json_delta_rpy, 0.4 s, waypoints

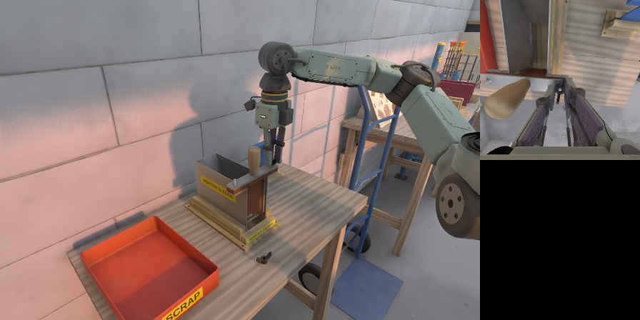R 655 30 210, 0 0 -100, 9 -100 0, 15. Base. Camera 252 545 527, 64 -63 -45, -70 -71 0

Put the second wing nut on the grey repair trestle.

{"arm": {"position": {"x": -0.3, "y": -0.1, "z": 14.3}, "rotation": {"roll": 0.0, "pitch": 0.1, "yaw": 1.2}, "grip": 0.07}, "base": {"forward": 0.0, "left": -0.2, "turn_left": 0.0}}
